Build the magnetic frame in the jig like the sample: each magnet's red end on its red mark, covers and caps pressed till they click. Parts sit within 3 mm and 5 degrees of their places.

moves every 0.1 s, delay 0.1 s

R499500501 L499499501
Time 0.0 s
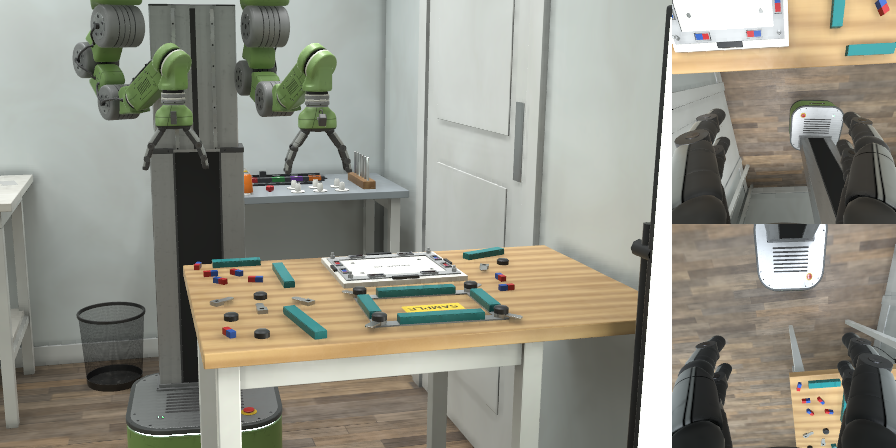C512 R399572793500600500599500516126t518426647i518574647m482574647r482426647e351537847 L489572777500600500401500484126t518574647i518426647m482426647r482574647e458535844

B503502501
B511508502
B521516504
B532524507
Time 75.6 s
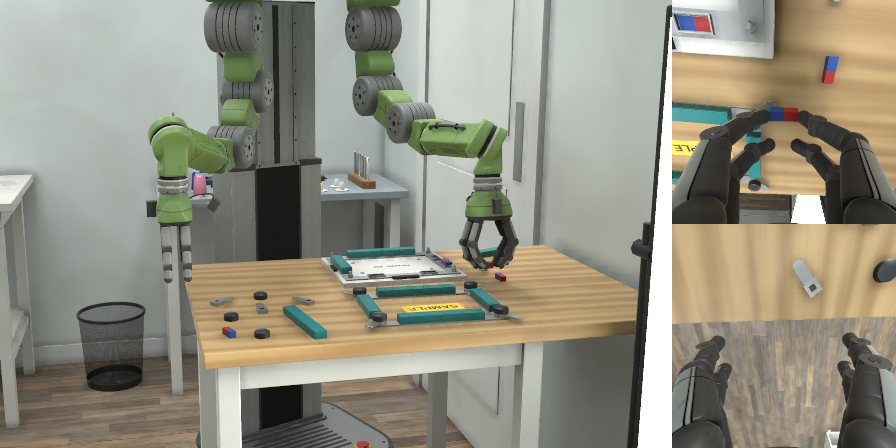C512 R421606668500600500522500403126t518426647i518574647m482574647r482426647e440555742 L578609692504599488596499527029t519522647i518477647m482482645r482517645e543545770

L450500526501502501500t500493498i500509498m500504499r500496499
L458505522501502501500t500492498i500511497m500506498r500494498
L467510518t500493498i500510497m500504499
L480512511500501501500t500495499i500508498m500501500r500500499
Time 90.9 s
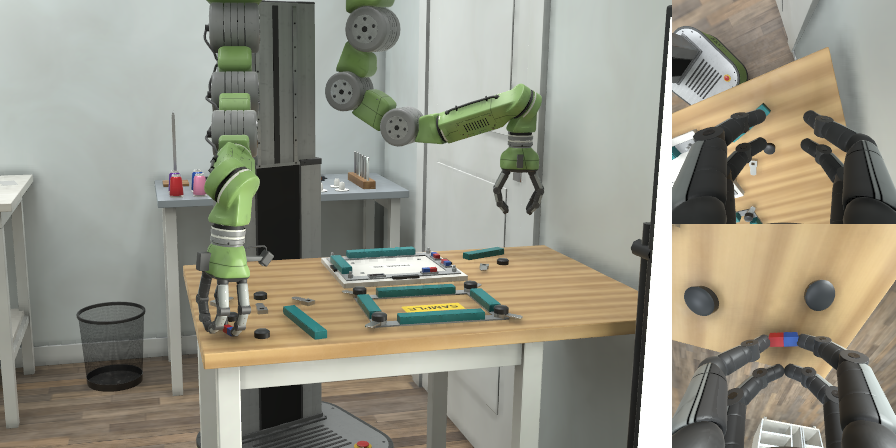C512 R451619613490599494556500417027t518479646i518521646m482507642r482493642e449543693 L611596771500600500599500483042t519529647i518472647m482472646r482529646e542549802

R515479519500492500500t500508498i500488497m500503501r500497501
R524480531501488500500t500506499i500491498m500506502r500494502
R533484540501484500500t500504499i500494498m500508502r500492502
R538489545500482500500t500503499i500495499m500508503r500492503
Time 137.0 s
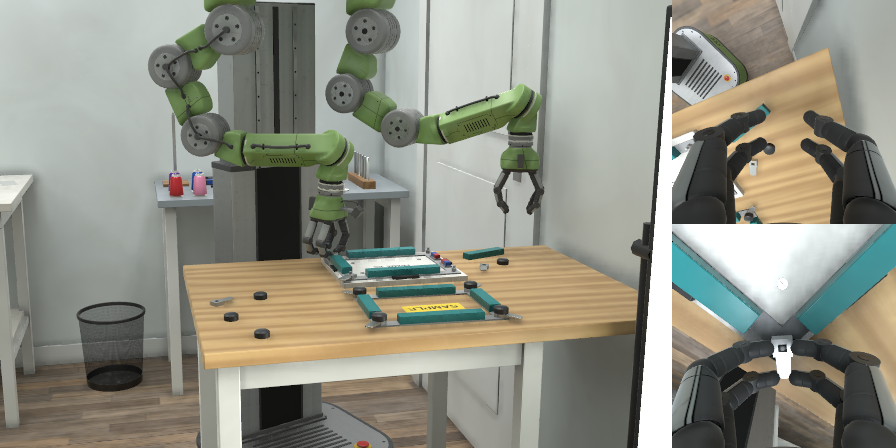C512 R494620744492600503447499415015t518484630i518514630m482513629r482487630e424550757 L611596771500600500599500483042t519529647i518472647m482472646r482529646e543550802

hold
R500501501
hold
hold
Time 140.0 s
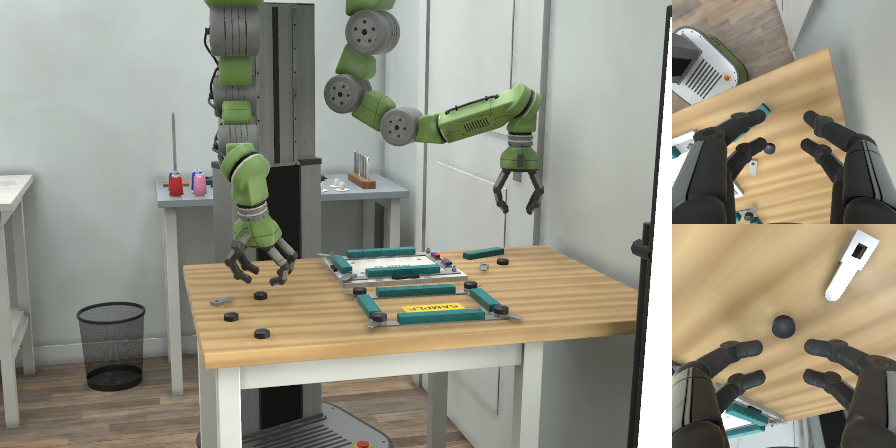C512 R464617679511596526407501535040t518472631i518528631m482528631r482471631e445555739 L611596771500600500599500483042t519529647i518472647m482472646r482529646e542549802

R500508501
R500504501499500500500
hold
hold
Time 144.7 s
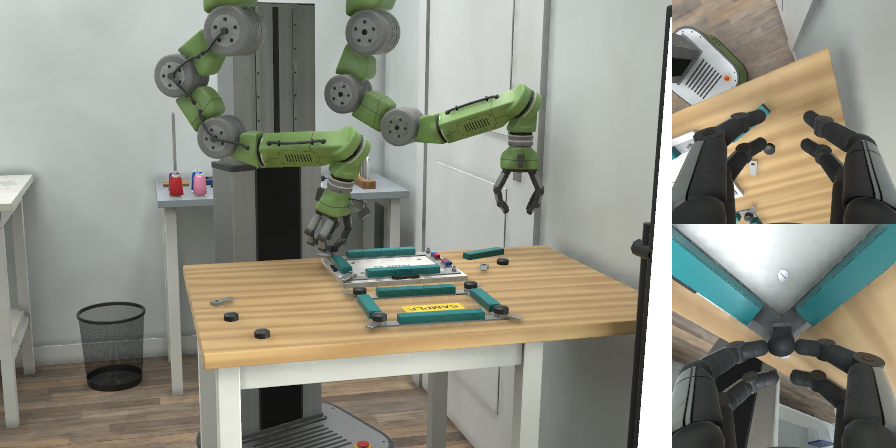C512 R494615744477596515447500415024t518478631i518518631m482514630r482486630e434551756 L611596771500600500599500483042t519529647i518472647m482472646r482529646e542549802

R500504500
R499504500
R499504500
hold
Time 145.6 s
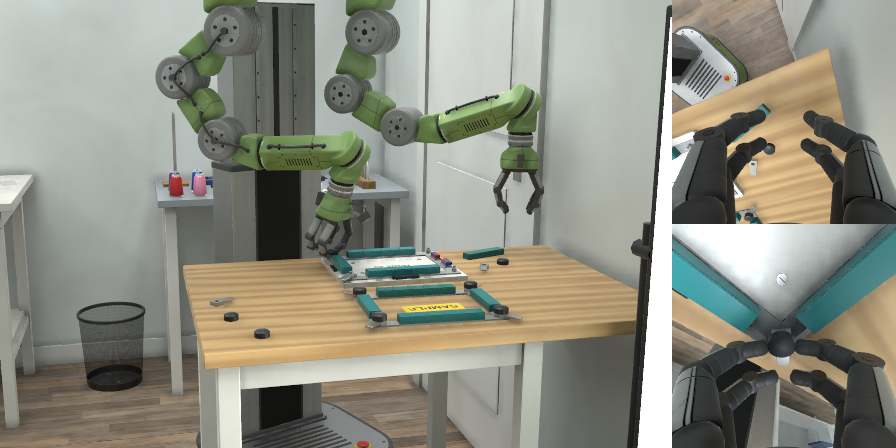C512 R494618744477596515447500415024t518478631i518518631m482514631r482486631e434552756 L611596771500600500599500483042t519529647i518472647m482472646r482529646e542549802

Rt500500499i500499500
Rt500499500i500501500m500501500r500499500
Rt500498500i500502500m500502500r500498500
R499499500t500498500i500503500m500503500r500497500
R499496500t500497500i500503500m500504500r500496500
R499492500t500494500i500507500m500511500r500490500
R499489498500501500500t500498500i500505499
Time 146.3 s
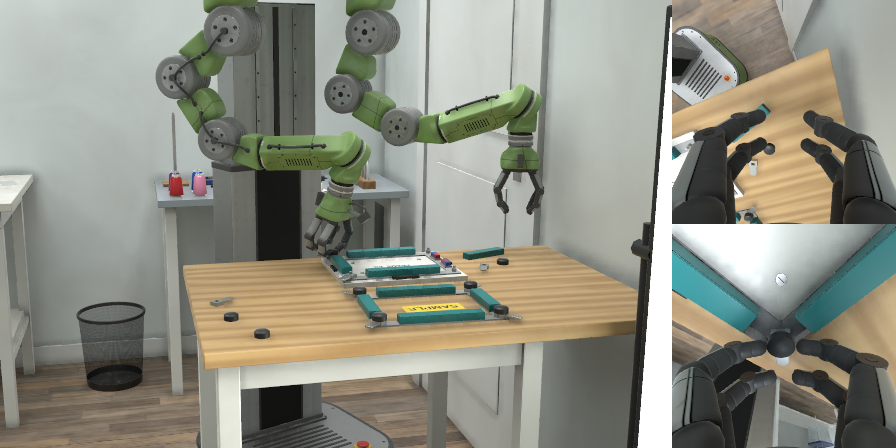C512 R494618744477596515447500415030t518475631i518521632m482516631r482483631e434552756 L611596771500600500599500483042t519529647i518472647m482472646r482529646e542549802

R498489487499506501500i500504499
R498491474498512502500m500503500
R496494458497520502500t500501500
R493497444496527502500
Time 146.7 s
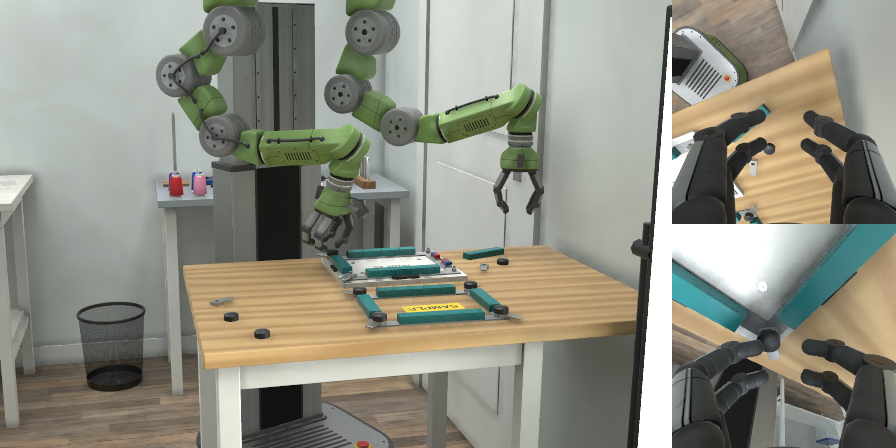C512 R493613738477596516440499420037t518473631i518526631m482526631r482475631e436550756 L611596771500600500599500483042t519529647i518472647m482472646r482529646e542549802

R487499438495531502500
R482500439494533502500
R477500442493533502500
R472499444492533501500
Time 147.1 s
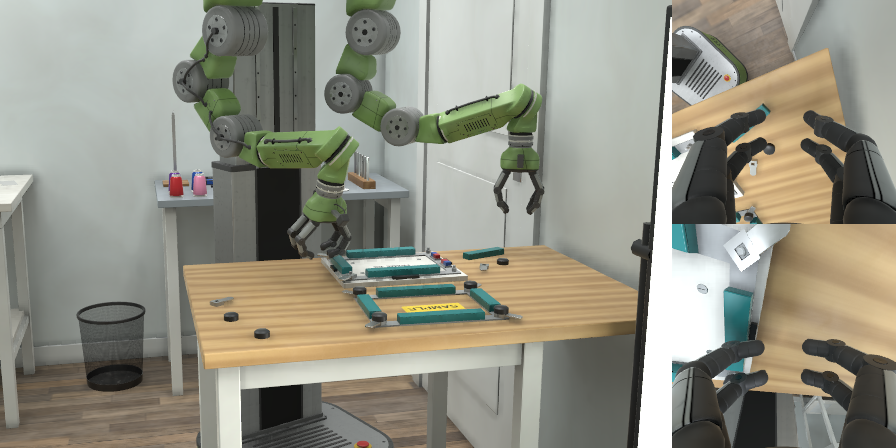C512 R489613713483597519411493454037t518473631i518526631m482526631r482474631e443551753 L611596771500600500599500483042t519529647i518472647m482472646r482529646e542549802

R467499448492532501500
R463500451492532501500
R458500455491532500500
R453500457490532499500
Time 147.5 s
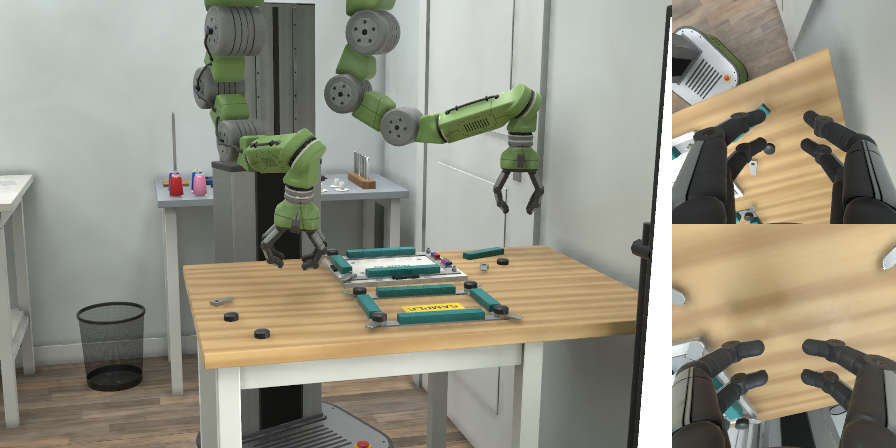C512 R476613690490598517401490502037t518473631i518526631m482526631r482474631e445553748 L611596771500600500599500483042t519529647i518472647m482472646r482529646e542549802

R449501461490532499500
R447504465491531499500
R452510472492526499500
R461514480493520499500
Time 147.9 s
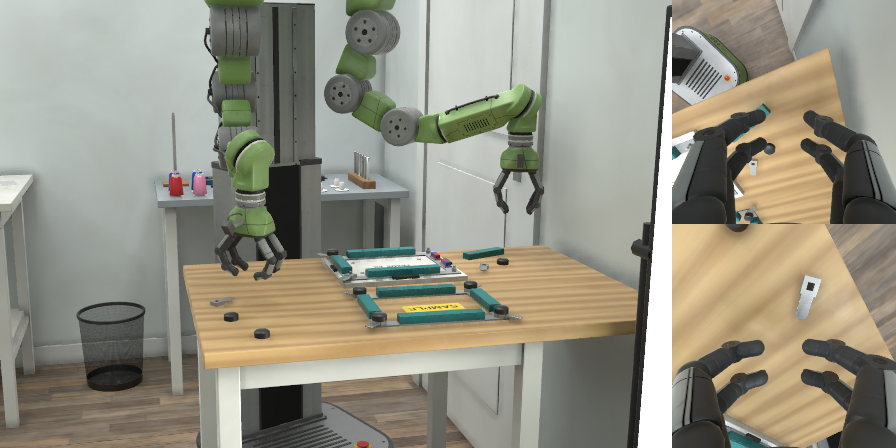C512 R455613673499600507412495548037t518473631i518526631m482526631r482474631e444557744 L611596771500600500599500483042t519529647i518472647m482472646r482529646e542549802

R476516489495512500500
R489516496497506500500
R497513499
R499509501
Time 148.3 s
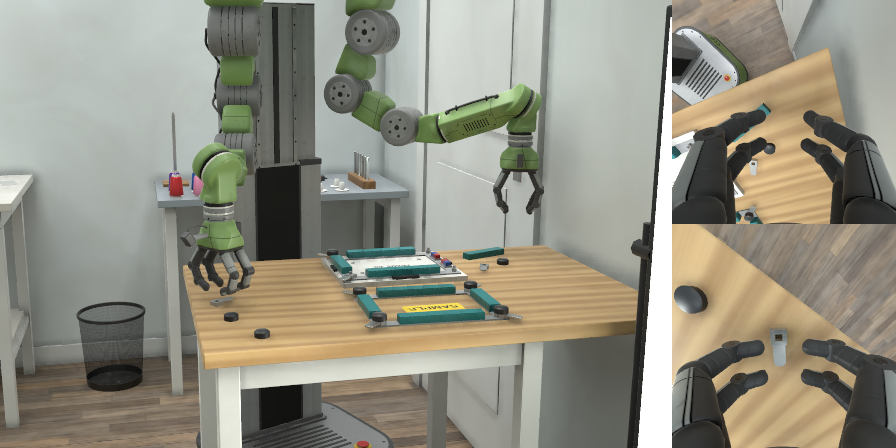C512 R444620666501600500424500565037t518473631i518526631m482526631r482474631e443560743 L611596771500600500599500483042t519529647i518472647m482472646r482529646e542549802

R500505501
hold
hold
hold
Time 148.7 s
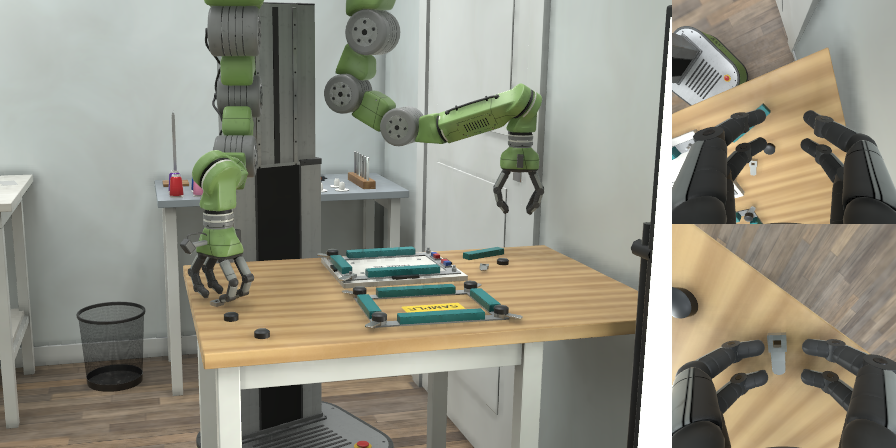C512 R443623666501600500424501565037t518473631i518526631m482526631r482474631e443561744 L611596771500600500599500483042t519529647i518472647m482472646r482529646e542549802

hold
hold
R500499501
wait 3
R501500499t500502499i500498499m500498499r500502499
R502501498t500505498i500493498m500493498r500507498
R501502498t500502499i500498499m500498499r500502499
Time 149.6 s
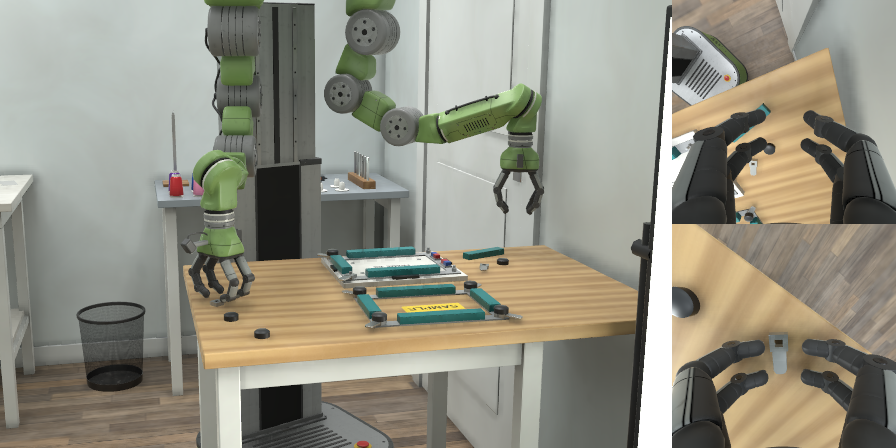C512 R444623666501600500424501565035t518474631i518525630m482525630r482475630e443561744 L611596771500600500599500483042t519529647i518472647m482472646r482529646e542549802

R500503499500499500500t500504499i500494498m500494498r500506498
R500504501t500500501i500501501m500502501r500498501
R500505501
R499504501
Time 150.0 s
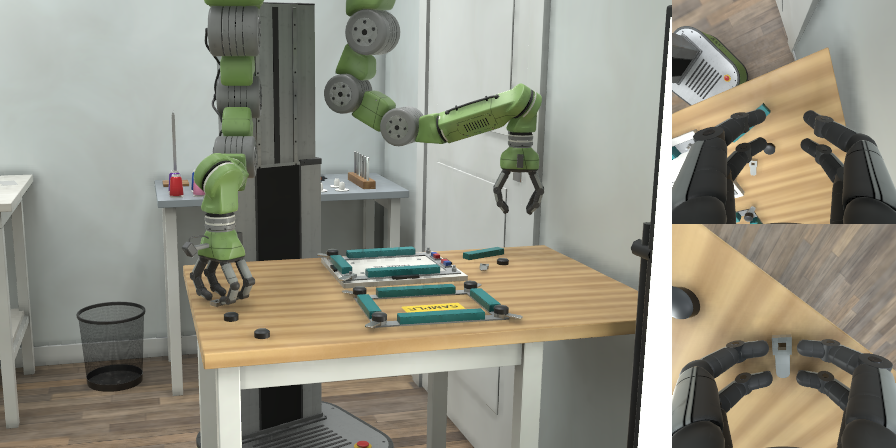C512 R444624666500600500424500565028t518478630i518521629m482521629r482479629e443561743 L611596771500600500599500483042t519529647i518472647m482472646r482529646e542549802

R499503501
hold
hold
R501501500t500503500i500498500m500498500r500502500
R502501500t500505500i500496500m500496500r500505500
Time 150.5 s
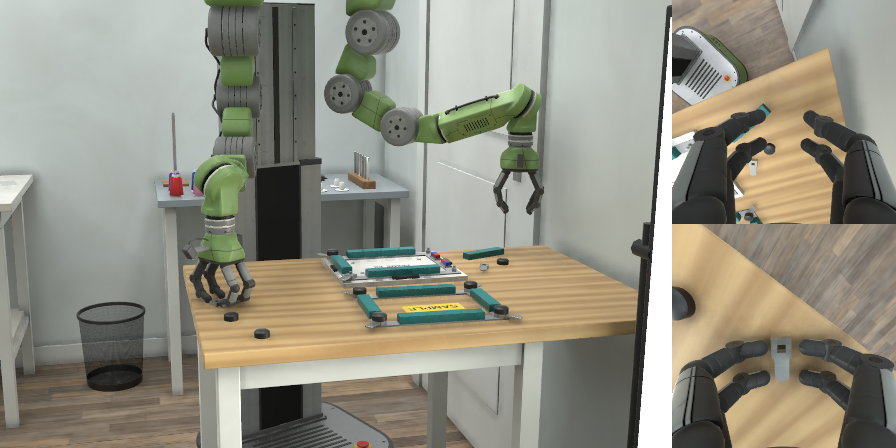C512 R444625666500600500424500565030t518477630i518523630m482523630r482477630e443562743 L611596771500600500599500483042t519529647i518472647m482472646r482529646e542549802

hold
Rt500503500i500496500m500496500r500505500
Rt500502501i500496501m500496501r500504501
Ri500496501m500496501r500504501
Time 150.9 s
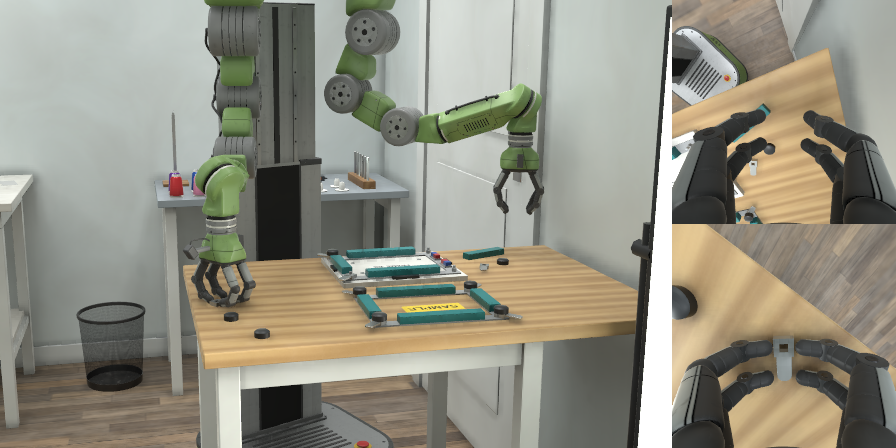C512 R445626665500600500424500565021t518482630i518519630m482520630r482481630e443562743 L611596771500600500599500483042t519529647i518472647m482472646r482529646e542549802

Rt500502500i500496500m500496500r500505500
Rt500499500i500500501m500495500r500505500
Ri500501500m500495500r500505500
Rt500500499i500499500m500499500r500501500
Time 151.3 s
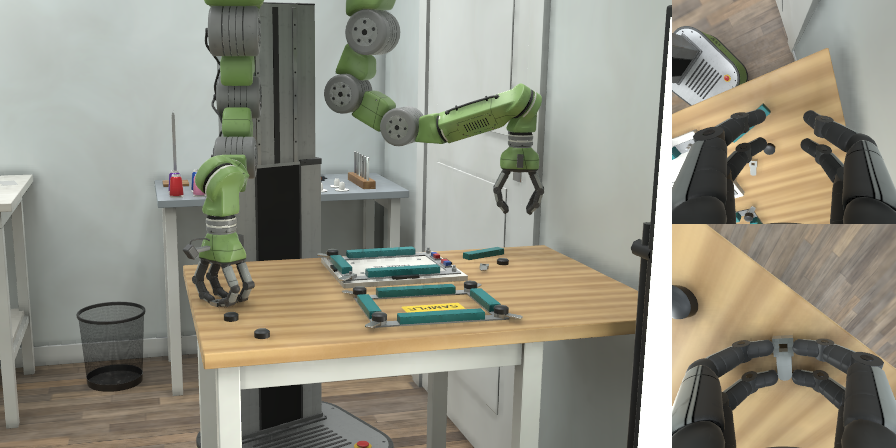C512 R445625665500600500424501565018t518483631i518516631m482516631r482486631e443562743 L611596771500600500599500483042t519529647i518472647m482472646r482529646e542549802

Rt500504498i500494497m500495497r500505497
R499500501t500507496i500489494m500491494r500510494
R500497501t500508496i500487493m500488493r500512492
R500491501i500489495r500512494
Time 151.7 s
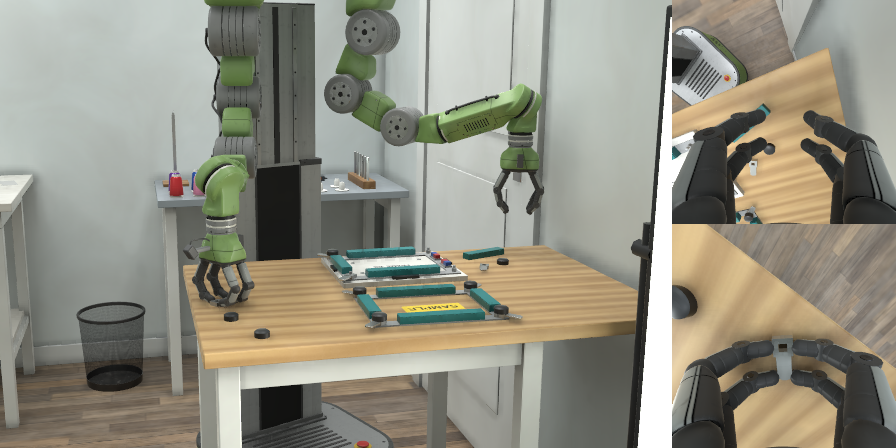C512 R445626666500600500424500565016t518483630i518515630m482514630r482487630e443562743 L611596771500600500599500483042t519529647i518472647m482472646r482529646e542549802

R503485502500502500500m500490495r500510495
R509481504500504500500
R523479509500508500500
R538479514500512500500
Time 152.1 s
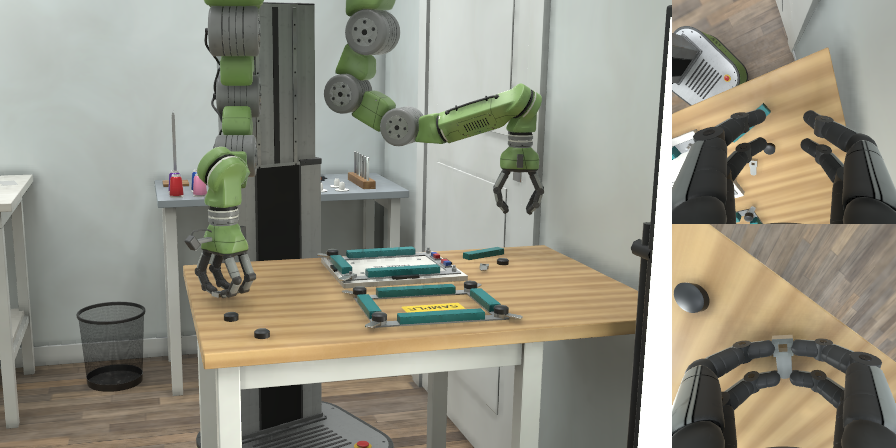C512 R447620666501600500426501567015t518484630i518515630m482513629r482488629e443561743 L611596771500600500599500483042t519529647i518472647m482472646r482529646e542549802

R550483519500516500500
R557489521500519500500
R560494522501520500500
R560498522501520499500
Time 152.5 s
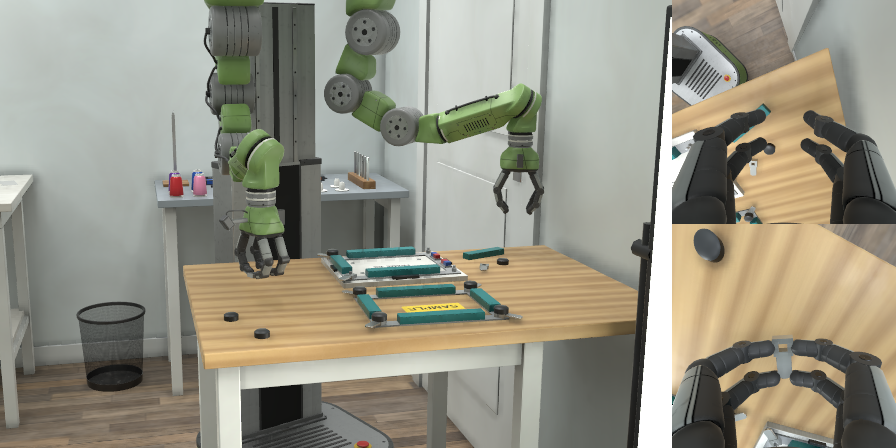C512 R464613672500600499440501580015t518484630i518515630m482513629r482488629e444560747 L611596771500600500599500483042t519529647i518472647m482472646r482529646e542549802

R561500523500520499500
R560500523500520499500
R561500522500520499500
R561500522501520499500
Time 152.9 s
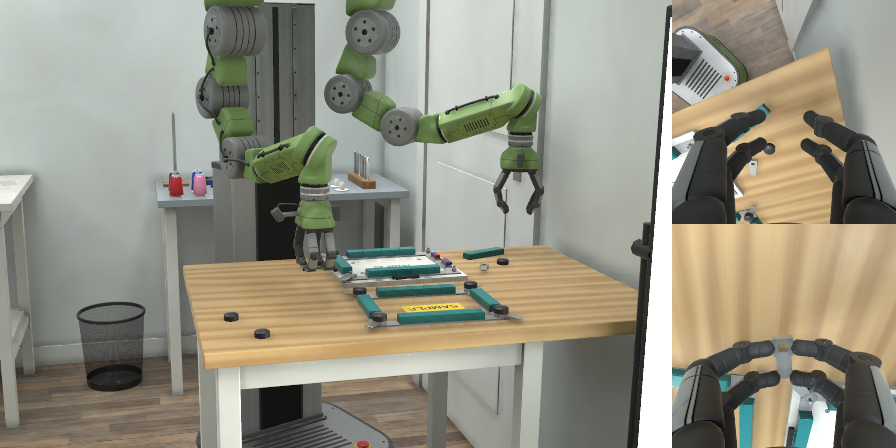C512 R493613683499600499469501595015t518484630i518515630m482513629r482488629e448562745 L611596771500600500599500483042t519529647i518472647m482472646r482529646e542549802

R561499522501520499500i500488494
R560499522500520499500
R560499522500520499500
R561499522500520499500
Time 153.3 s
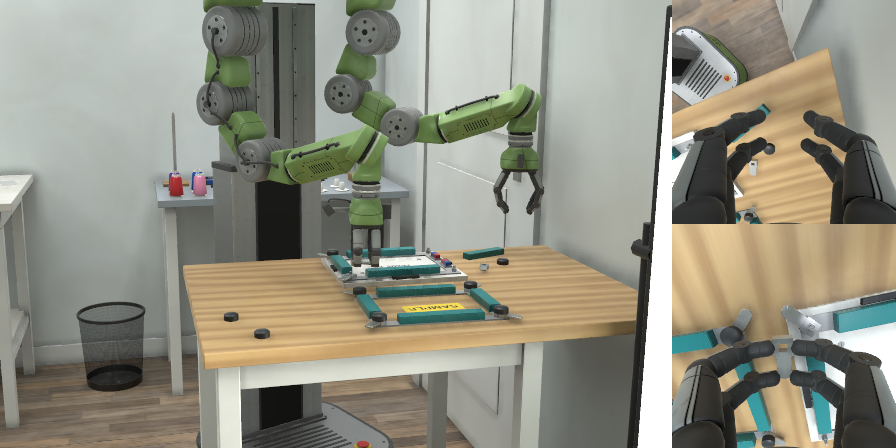C512 R519613693499600499498501600015t518484630i518515630m482513629r482488629e460563740 L611596771500600500599500483042t519529647i518472647m482472646r482529646e542549802

R561499522500520499500
R560499522500520498500
R560500522500520498500
R558500521500519499500
